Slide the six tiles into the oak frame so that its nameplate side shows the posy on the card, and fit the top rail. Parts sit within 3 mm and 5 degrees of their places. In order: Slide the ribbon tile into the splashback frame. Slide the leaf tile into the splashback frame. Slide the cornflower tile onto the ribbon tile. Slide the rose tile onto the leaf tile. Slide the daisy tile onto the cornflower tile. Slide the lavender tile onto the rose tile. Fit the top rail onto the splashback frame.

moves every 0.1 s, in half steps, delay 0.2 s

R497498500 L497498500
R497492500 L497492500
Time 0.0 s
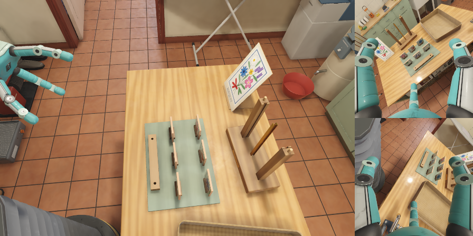C558 R470619217484555582598497521142t500418647i571541647m429541647e459634122 L438592326585549480479495402142t500582647i571459647m429459647e357614374

R497478500e503480500 L497478500e503482500
R499460498e503462500 L497460500e503464500
R499444498e503446500 L497444500e503448500
R496442498e503444500 L496442498e503446500
R496450498e500450500 L496450498e502452499
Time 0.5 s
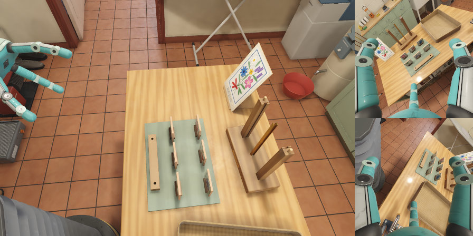C558 R470615217484555582598497521142t500418647i571541647m429541647e459631122 L438589326584550480480495402142t500582647i571459647m429459647e357611374

R497466500e496466501 L499466498e497466500
hold
hold
hold
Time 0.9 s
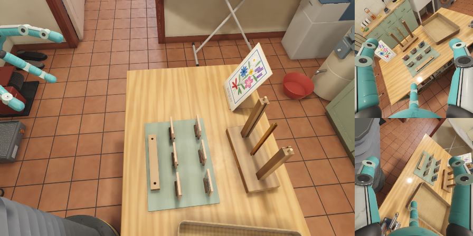C558 R470606217484555582598497521142t500418647i571541647m429541647e459622121 L438580326584550480480495402142t500582647i571459647m429459647e357602374

hold
hold
hold
B500501498
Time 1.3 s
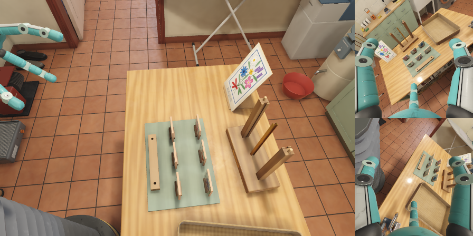C558 R470606217484555582598497521142t500418647i571541647m429541647e459621122 L438580326584550480480495402142t500582647i571459647m429459647e357602374

B501505492
B502511483
L495498504 B503518472
B504524462
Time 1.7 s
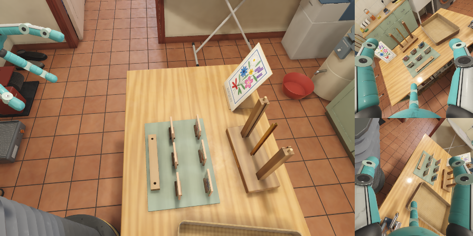C558 R470606216485555582598497520142t500418647i571541647m429541647e458621122 L439580325584550479478495403142t500582647i571459647m429459647e358602375

B505530453
B506535445
B507539437
R497498500 B508543430
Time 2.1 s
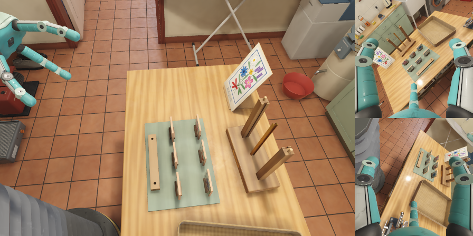C558 R464606215495555583600497508142t500418647i571541647m429541647e443621122 L446580328581550469467495406142t500582647i571459647m429459647e369602384

B509546425
B510549421
B511551418
B511553416
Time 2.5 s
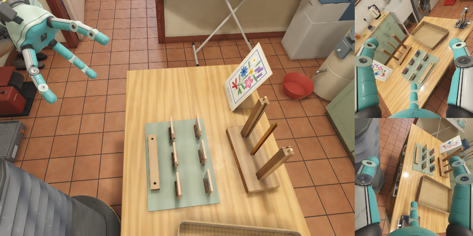C558 R454606214512555583599497488142t500418647i571541647m429541647e416621127 L459580327573550453448495415142t500582647i571459647m429459647e395602398

B511553416
B511552417
B510550419
B509548422
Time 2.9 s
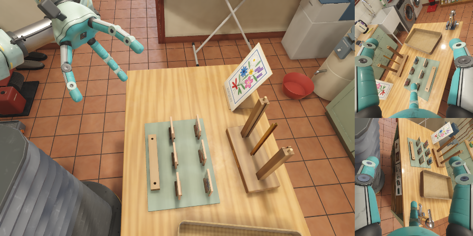C558 R442606216531555577593497464142t500418647i571541647m429541647e384621141 L475580325560549437429495430142t500582647i571459647m429459647e430602409

B509545427
B508542433
B507538440
B506533448
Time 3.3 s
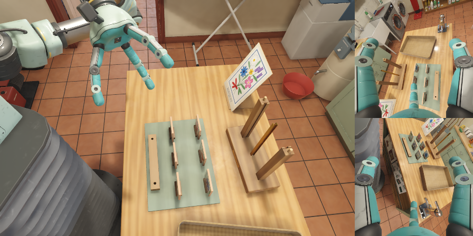C558 R433606220548555569583497444142t500418647i571541647m429541647e358621160 L488580319544549425415495447142t500582647i571459647m429459647e463602411

B505527456
B504521466
B502515476
B501509486
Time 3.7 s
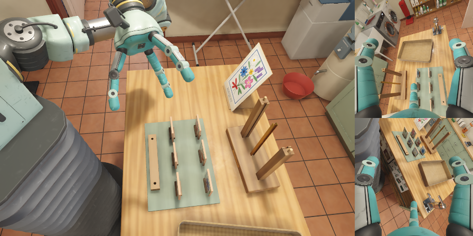C558 R427606224557555561574497433142t500418647i571541647m429541647e344621176 L497580314533549419409495460142t500582647i571459647m429459647e486602408

hold
hold
hold
hold
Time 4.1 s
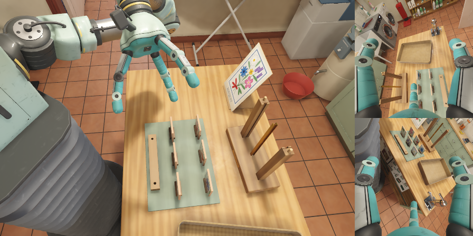C558 R425606225559555559572497430142t500418647i571541647m429541647e339621182 L498580312530549418407495463142t500582647i571459647m429459647e493601406

hold
hold
hold
hold
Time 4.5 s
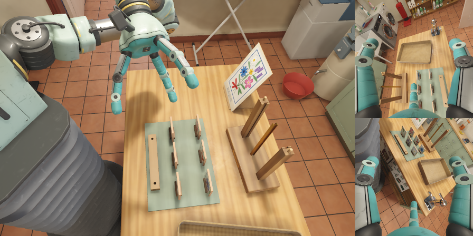C558 R425606225559555559572497430142t500418647i571541647m429541647e340621181 L498580312530550418407495463142t500582647i571459647m429459647e493602406

hold
L505510503502500506500t500497500i498501500m502501500
L514524504503500510500t500489500i490506500m510506500
L522536505507500515500t500488500i490506500m510506500
L524540506507500515500t500490500i490506500m510506500
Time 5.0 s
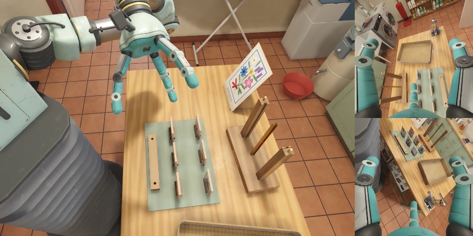C558 R425606225559555559572497430142t500418647i571541647m429541647e340621181 L498580312530550419407494463142t500581647i571459647m429459647e493602406

L525540508506500516500t500493500i491505500m509505500
L525542508506500516500t500494500i490506500m510506500
L522542508506500516500t500495500i490505500m510505500
L522544508506498516500t500494500i491505500m509505500
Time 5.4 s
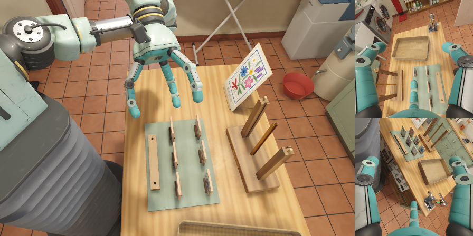C558 R425606225559555559572497430142t500418647i571541647m429541647e340621181 L503588313524556421408487463119t500568647i558467647m442467647e491605408

L521544509506498516500t500493500i490506500m510506500
L522544510506498516500t500492500i490506500m510506500
L520542512506498516500t500492500i490506500m510506500
L519544510504496517500t500492500i490506500m510506500e493522501
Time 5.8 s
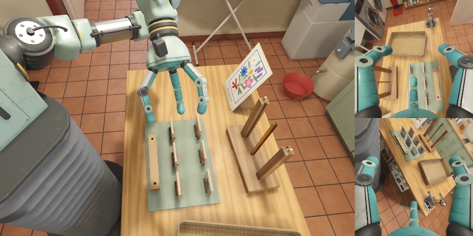C558 R425606225559555559572497430142t500418647i571541647m429541647e340621181 L507596314519561423410479462096t500560647i547473647m453473647e489608410

L519544510503496516500t500492500i490506500m510506500
L517544511504496515500t500492500i489506500m511506500
L517544511504496515500t500489500i489506500m511506500
L516544513504496515500t500488500i489506500m511506500
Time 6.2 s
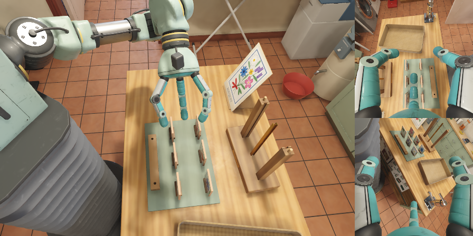C558 R425606225559555559572497430142t500418647i571541647m429541647e340621181 L511605316513565425414470459071t500550647i535480647m465480647e487612411

L516546513502496514500t500488500i490506500m510506500
L516544513502494514500t500487500i495503500m505503500
L516546513502494514500t500487499i496502499m504502499
L514546514503494513500t500497499i496503498m504503498
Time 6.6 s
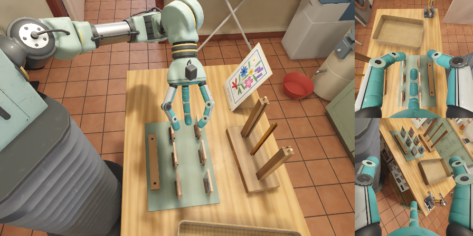C558 R425606225559555559572497430142t500418647i571541647m429541647e340621181 L514613318509567427418463457044t500537647i523487647m477487647e485615413

L513546513503494513500t500492497i487508494m513508494
L513546513502492514500t500497500i499500500m501500500e490522501
L513546513502492514500t500490497i492505496m508505496e490522501
L513546515500492513500t500501502i506496503m494496503e489524499
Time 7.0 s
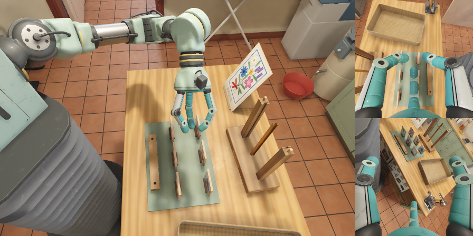C558 R425606225559555559572497430142t500418647i571541647m429541647e340621181 L517622320505569428423457453027t500527646i516491645m484491645e483617414

L512544514502490512500t500498500i499501500m501501500
L512546514500490513500t500502502i507496503m493496503
L513546513500488513500
L513546513500488513500
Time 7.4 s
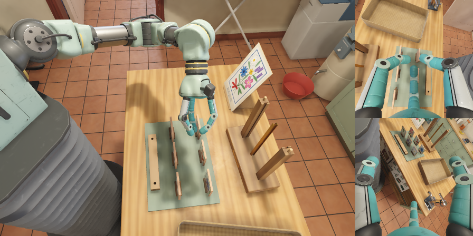C558 R425606225559555559572497430142t500418647i571541647m429541647e340621181 L520631322503570428430451449022t500522646i515491645m485492645e480621415

L512546511499488511500
L512546511499488511500
L512548511499486511500
L513546510499486511500
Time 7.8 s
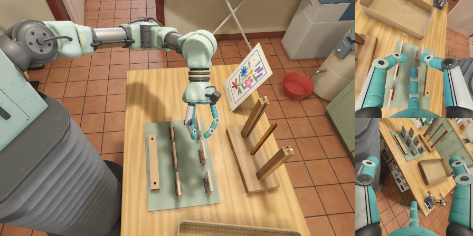C558 R425606225559555559572497430142t500418647i571541647m429541647e340621181 L523640324503570429438445444028t500522647i519489646m481489646e478625415

L514546507499486508500
L514546507499486508500
L514548507500486506500
L513548510500488506500e487530490
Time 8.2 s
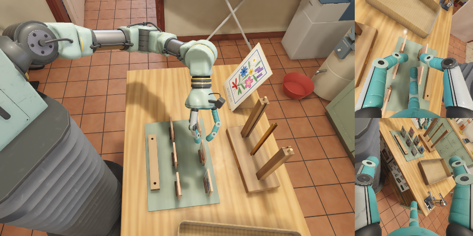C558 R425606225559555559572497430142t500418647i571541647m429541647e340621181 L525649326504569428447441440028t500522647i519489646m481489646e475629416

L511548509498490504500
L511546509500492503500
L508548509500492503500
L505548509
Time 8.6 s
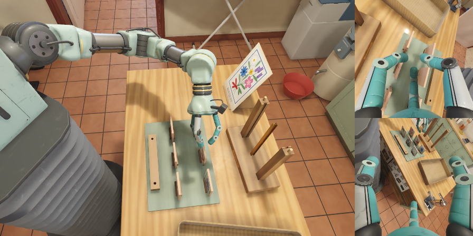C558 R425606225559555559572497430142t500418647i571541647m429541647e340621181 L528658327506569428454438436028t500522647i519489646m481489646e473634415

L502546509
L501540504500498500500
L500526503
hold
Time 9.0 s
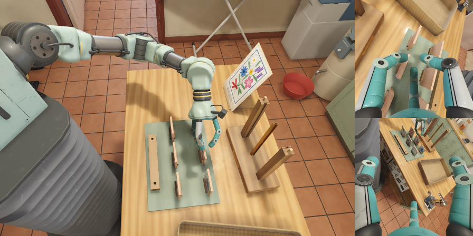C558 R425606225559555559572497430142t500418647i571541647m429541647e340621181 L530667329508569428457437435028t500522647i519489646m481489646e470637414

hold
hold
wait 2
L497494503
hold
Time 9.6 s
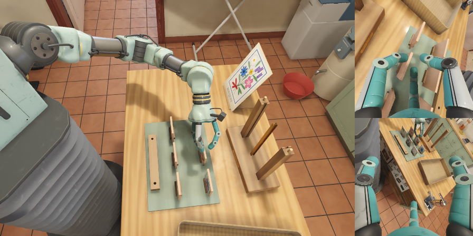C558 R425606225559555559572497430142t500418647i571541647m429541647e340621181 L530671329508569428457437435028t500522647i519489646m481489646e469639414

hold
hold
L497516500t500496500i497502500m503502500
L496534501t500495500i496502500m504502500
L496548501t500495500i496502500m504502500
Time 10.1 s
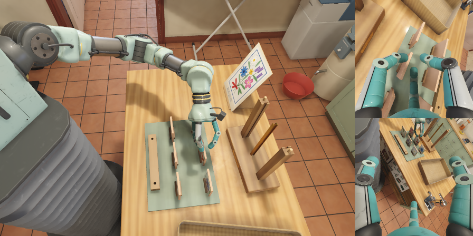C558 R425606225559555559572497430142t500418647i571541647m429541647e340621181 L530670329508569428457437435028t500522647i519489646m481489646e469638414

L497546503t500495500i496502500m504502500
L498536501t500495500i496502500m504502500
L498524501t500495500i496503500m504503500
Lt500495500i496503500m504503500
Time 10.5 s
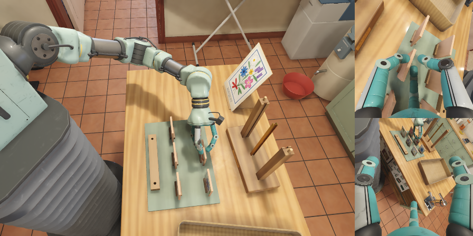C558 R425606225559555559572497430142t500418647i571541647m429541647e340621181 L530678329508569428457437435019t500517647i515491647m485491647e468641413

L497504500t500495500i499500500m504503500
Lt500494500m505502500
Lt500494499m505502499
L498498501t500494499i499500499m505503500
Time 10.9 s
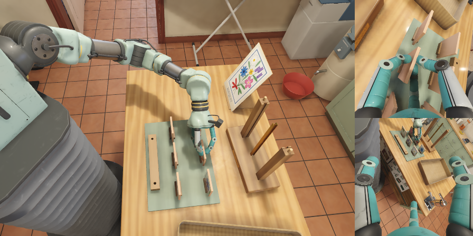C558 R425606225559555559572497430142t500418647i571541647m429541647e340621181 L530681329508569428457437435010t500512647i513493647m489494647e467643412

Lt500498499i497501499m502501499
Lt500493496i490506495m508504495
L498496501t500488493i483510491m514508490
L498490501t500484491i479512487m518511487
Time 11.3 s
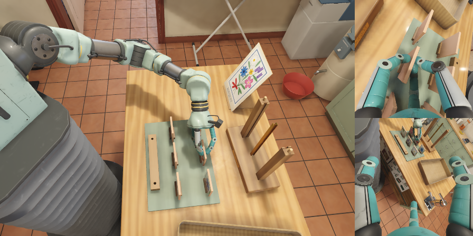C558 R425606225559555559572497430142t500418647i571541647m429541647e340621181 L530681329508569428457437435006t500507647i515492647m493496647e467643412

L498484501t500485491
L498472501e506496500
L498462501e508492501
L507444502m517510488
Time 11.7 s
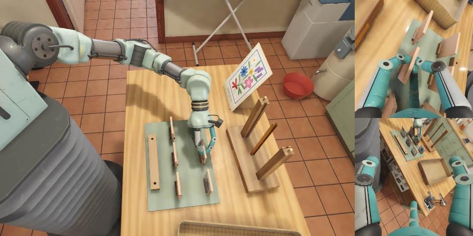C558 R425606225559555559572497430142t500418647i571541647m429541647e340621181 L530680329508569428457437435002t500506646i513492647m494497646e467642412

L518430506
L532410507500498500500
L543400508
L553390510500496500500
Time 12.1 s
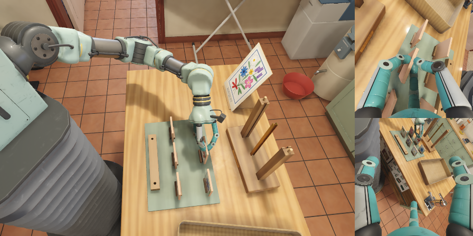C558 R425606225559555559572497430142t500418647i571541647m429541647e340621181 L531672329508569428457438435002t500506646i513492647m494497646e470639413

L559392511e554448478
L561392511500496500500e555448472
L563394510500496500500e555448467
L566394513500494500500
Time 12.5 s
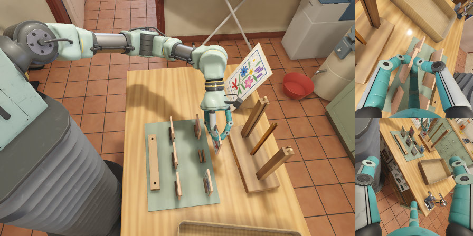C558 R425606225559555559572497430142t500418647i571541647m429541647e340621181 L540653331510569429459438434002t500506646i512492647m494497646e478629412

L568396513
L572400518502496499500
L572404518500496497500
L569412520
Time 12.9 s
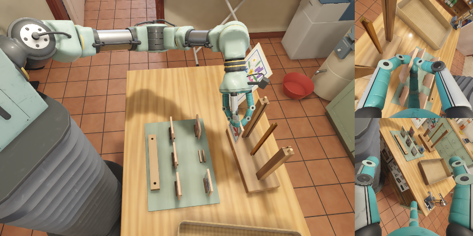C558 R425606225559555559572497430142t500418647i571541647m429541647e340621181 L553635333511570429461437433002t500506646i512492647m494497646e488619406

L561422520
L548438517
L534454513
L518474509
